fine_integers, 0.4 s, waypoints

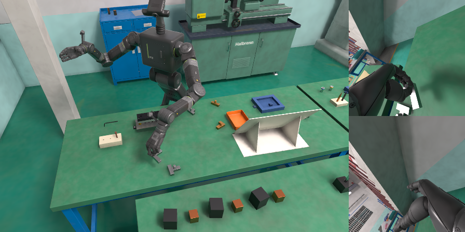R 523 -280 476, 56 82 13, 81 -57 11, 96, tips 15 -12 123, 21 106 124, 4 106 125, -13 107 122, -28 104 102. L 650 383 111, 0 0 -100, -100 10 0, 3, tips 15 -37 124, 24 -54 125, 5 -58 125, -10 -40 61, -20 -38 55. Base. Camera 1280 942 1081, -63 -42 -65, -54 84 -2
52307,-27991,47620,-14850,-8925,-18000,9600,1494,-1203,12306,2112,10565,12424,394,10634,12532,-1255,10669,12162,-2813,10437,10222,65035,38331,11123,-21106,23269,-30,349,1483,-3737,12389,2434,-5373,12541,523,-5799,12501,-962,-4000,6073,-2037,-3800,5460,0,0,0

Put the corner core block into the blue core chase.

52260,-28013,47641,-14837,-8925,-18012,9600,1492,-1200,12307,2113,10562,12425,393,10631,12533,-1256,10665,12164,-2814,10435,10224,61867,38777,13831,-22747,21650,195,0,1639,-5268,11882,2221,-4580,12226,525,-5072,12165,-979,-4024,6062,-1993,-3846,5459,-6,3,-2
